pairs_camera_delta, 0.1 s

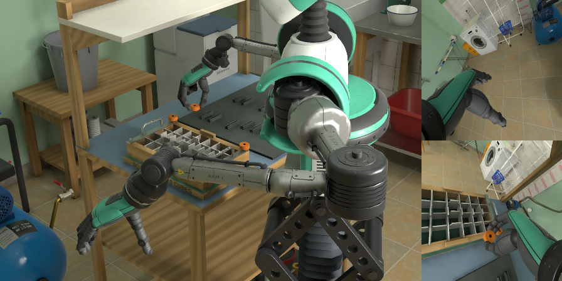R -51 -112 2102, 4 88 46, -99 9 -10, 23, tips 14 26 124, 23 65 125, 6 64 125, -10 43 56, -22 42 51. L -178 200 1270, 3 88 47, 98 8 -20, 96, tips 15 12 123, 21 -106 124, 4 -106 125, -13 -107 122, -28 -104 102. Base. Camera 1833, -3 -88 -47

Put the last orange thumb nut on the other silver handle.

R: position x=-45 y=+8 z=-12 rotation rx=-0.6 ry=-9.0 rz=-4.3 grip=-15 thumb thumb_x=+0 thumb_y=+11 thumb_z=-2 index index_x=-1 index_y=-5 index_z=-1 middle middle_x=+0 middle_y=-5 middle_z=-2 ring ring_x=+0 ring_y=+0 ring_z=+0 little little_x=+0 little_y=+0 little_z=+0 | L: position x=+0 y=+0 z=+0
